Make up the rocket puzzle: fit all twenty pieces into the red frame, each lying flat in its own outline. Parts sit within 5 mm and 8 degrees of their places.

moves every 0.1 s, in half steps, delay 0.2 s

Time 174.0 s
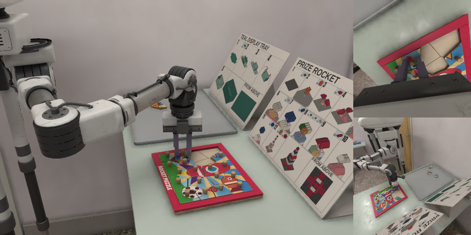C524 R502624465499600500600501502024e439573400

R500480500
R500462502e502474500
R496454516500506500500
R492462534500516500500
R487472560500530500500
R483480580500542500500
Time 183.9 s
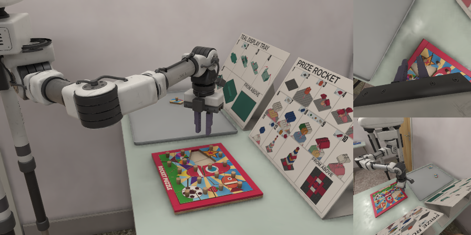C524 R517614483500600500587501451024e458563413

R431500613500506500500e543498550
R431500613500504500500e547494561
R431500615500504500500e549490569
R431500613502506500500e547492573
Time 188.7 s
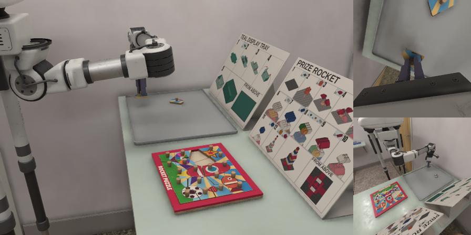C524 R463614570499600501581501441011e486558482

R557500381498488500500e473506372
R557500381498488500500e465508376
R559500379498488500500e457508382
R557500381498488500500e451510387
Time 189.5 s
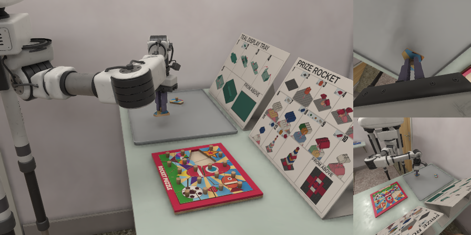C524 R485614522499600501589501455011e473561432

R557500381498488500500e437510427
R557504381498488500500e439504437
R557506381498488500500
R557510383500490500500
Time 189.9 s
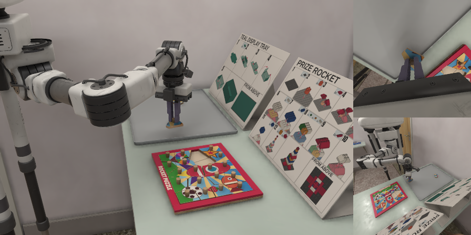C524 R497614498499600502593501462011e460564415

R553510393500490498500
R543512408498492498500e468508476
R531512434498494498500e478498486
R522510456498496500500
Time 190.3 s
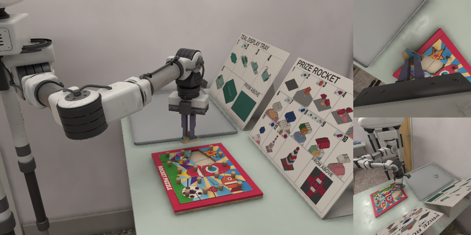C524 R508615475499600502595501469011e449567406

R512506478
R504496492500498500500
hold
hold
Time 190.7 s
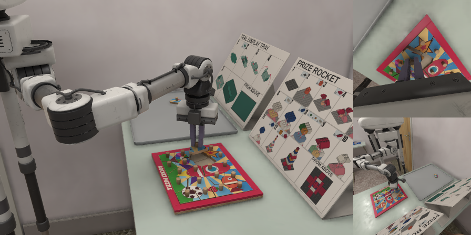C524 R513617465499600501596501472011e446567404

hold
R502508502
R502516502
R502522502
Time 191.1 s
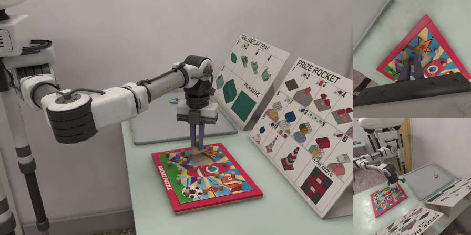C524 R513617465499600501596501473011e446567404

R500524500500500498500
R500522500
R498520500
R498514502
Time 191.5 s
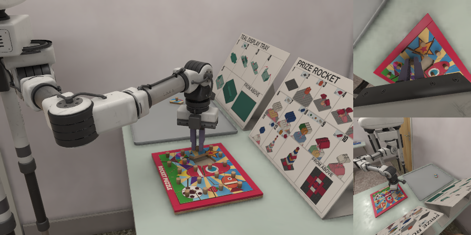C524 R513621465500600501596500473011e446569404

R496510502
hold
R498502500
hold
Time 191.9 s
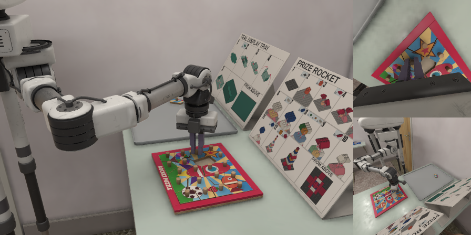C524 R513624465500600501596500473011e446571404

hold
R500502500500500500513
hold
hold
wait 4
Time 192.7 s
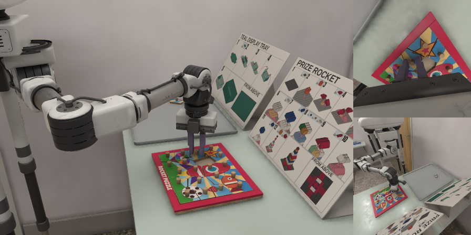C524 R513624465500600501596500473024e446571404

hold
R500482500
R498464504
R498456516
R496462532
R493472558e530474522
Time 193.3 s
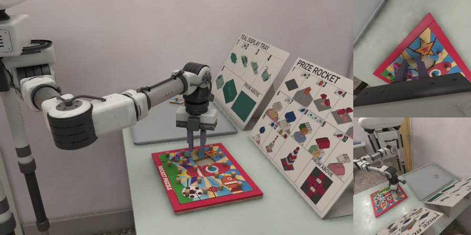C524 R513621466500600501596500473024e446569404

R489480580
R487490604
R483496620e565496559
R483498630e569488569
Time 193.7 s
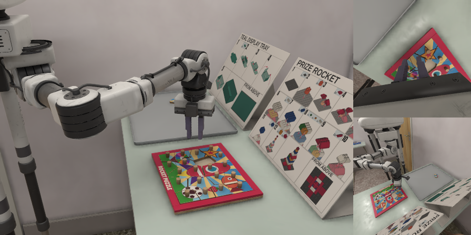C524 R511615476500600501596500473024e451565408

R483498630e569490577
R483500628e567492585
R483500628e563496589
R483500628e559496595
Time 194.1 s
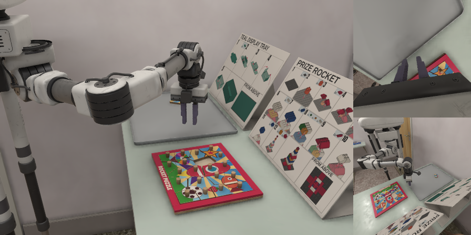C524 R508614500500600501596500473024e465563421

R483498630e555494603
R483502628e549492609
R483502628e541494608
R483502628e535498614
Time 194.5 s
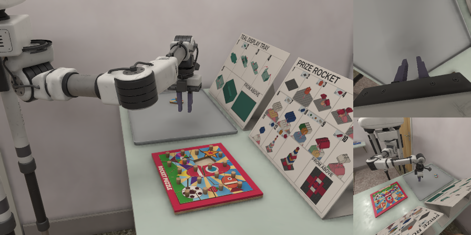C524 R505614526500600500596500473024e477562440

R481504628e529504620
R483508628500498500500e521504622
R483512626e511502616
R485516614e503506606
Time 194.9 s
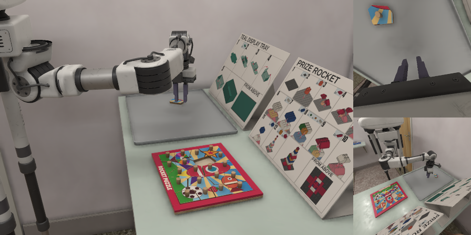C524 R501614552500600500596500473024e485562462

R487516596502500500500e499510592
R491512570e497510568
R493510548e496500542
R496508524e498502524
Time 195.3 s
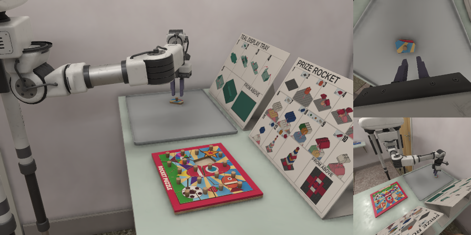C524 R498617574499600500596501473024e486563485

hold
hold
hold
hold
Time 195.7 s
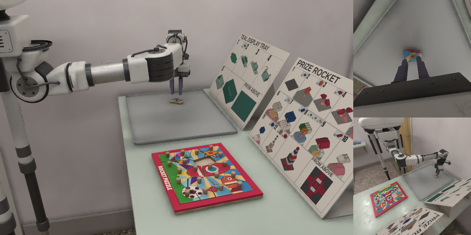C524 R497618581499600501596501473024e486563491

R502512500
R502522498500498500500
R502530498
R500526498
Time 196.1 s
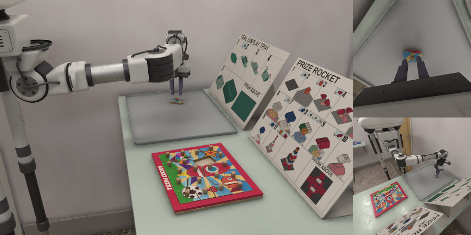C524 R497620581499600501596501474024e486564491

R500520500
R500514500
hold
hold
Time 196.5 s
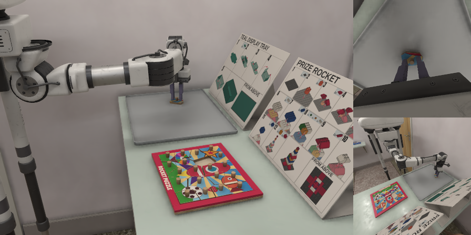C524 R497625581499600501597501474024e486567490

R500500500
R500500500498500500476
hold
hold
hold
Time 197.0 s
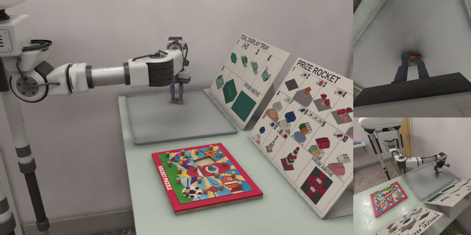C524 R497625581499600500597501474024e486567490

hold
hold
hold
hold
